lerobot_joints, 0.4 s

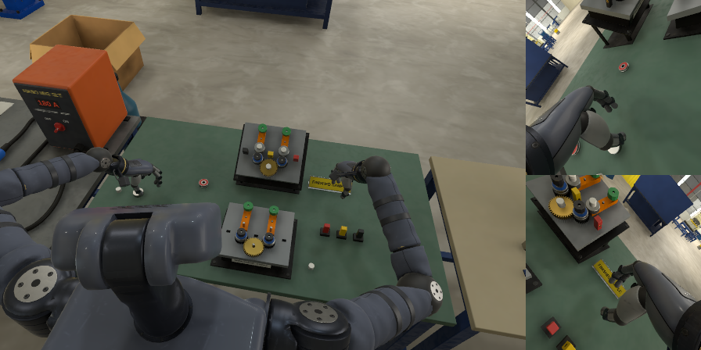R joints 48 50 -35 90 62 -72 3, 620 -322 133, 0 0 -100, 94 34 0, 48, tips 15 15 124, 24 78 126, 6 78 125, -10 40 65, -21 39 59. L joints 89 64 -110 92 100 -33 -17, 568 319 56, 0 -1 -100, -79 61 -1, 48, tips 15 -15 125, 23 -79 126, 6 -78 125, -10 -40 66, -21 -39 60. Torso joints 721. Base. Camera -96 -145 938, 67 7 -74, 15 -99 4
{"right_j1.pos": 48.3, "right_j2.pos": 50.1, "right_j3.pos": -34.9, "right_j4.pos": 89.8, "right_j5.pos": 61.5, "right_j6.pos": -71.5, "right_j7.pos": 2.6, "right_grip.pos": 50, "right_thumb_x.pos": 15.3, "right_thumb_y.pos": 15.4, "right_thumb_z.pos": 124.3, "right_index_x.pos": 24.2, "right_index_y.pos": 78.4, "right_index_z.pos": 125.7, "right_middle_x.pos": 6.4, "right_middle_y.pos": 78.4, "right_middle_z.pos": 125.1, "right_ring_x.pos": -9.8, "right_ring_y.pos": 39.7, "right_ring_z.pos": 65.5, "right_little_x.pos": -21.4, "right_little_y.pos": 39.3, "right_little_z.pos": 59.4, "left_j1.pos": 88.7, "left_j2.pos": 64.5, "left_j3.pos": -109.6, "left_j4.pos": 92.1, "left_j5.pos": 100.0, "left_j6.pos": -32.8, "left_j7.pos": -17.2, "left_grip.pos": 50, "left_thumb_x.pos": 15.0, "left_thumb_y.pos": -15.2, "left_thumb_z.pos": 124.5, "left_index_x.pos": 23.4, "left_index_y.pos": -78.8, "left_index_z.pos": 125.8, "left_middle_x.pos": 6.4, "left_middle_y.pos": -78.4, "left_middle_z.pos": 125.2, "left_ring_x.pos": -10.0, "left_ring_y.pos": -40.2, "left_ring_z.pos": 65.7, "left_little_x.pos": -21.1, "left_little_y.pos": -38.9, "left_little_z.pos": 59.7, "t1.pos": 721.2, "forward.pos": 0.0, "left.pos": 0.0, "turn_left.pos": 0.0}

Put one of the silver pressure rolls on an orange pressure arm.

{"right_j1.pos": 48.4, "right_j2.pos": 50.0, "right_j3.pos": -34.9, "right_j4.pos": 89.8, "right_j5.pos": 61.5, "right_j6.pos": -71.5, "right_j7.pos": 2.6, "right_grip.pos": 50, "right_thumb_x.pos": 15.4, "right_thumb_y.pos": 14.7, "right_thumb_z.pos": 124.3, "right_index_x.pos": 23.4, "right_index_y.pos": 78.8, "right_index_z.pos": 124.8, "right_middle_x.pos": 6.4, "right_middle_y.pos": 78.5, "right_middle_z.pos": 125.0, "right_ring_x.pos": -9.9, "right_ring_y.pos": 39.9, "right_ring_z.pos": 65.1, "right_little_x.pos": -21.3, "right_little_y.pos": 39.2, "right_little_z.pos": 59.1, "left_j1.pos": 86.2, "left_j2.pos": 67.2, "left_j3.pos": -108.2, "left_j4.pos": 87.4, "left_j5.pos": 101.3, "left_j6.pos": -32.0, "left_j7.pos": -18.0, "left_grip.pos": 51, "left_thumb_x.pos": 14.9, "left_thumb_y.pos": -15.3, "left_thumb_z.pos": 124.5, "left_index_x.pos": 23.4, "left_index_y.pos": -78.7, "left_index_z.pos": 125.8, "left_middle_x.pos": 6.5, "left_middle_y.pos": -79.1, "left_middle_z.pos": 125.2, "left_ring_x.pos": -10.1, "left_ring_y.pos": -40.2, "left_ring_z.pos": 64.9, "left_little_x.pos": -21.5, "left_little_y.pos": -39.6, "left_little_z.pos": 59.8, "t1.pos": 721.0, "forward.pos": 0.0, "left.pos": 0.0, "turn_left.pos": 0.0}
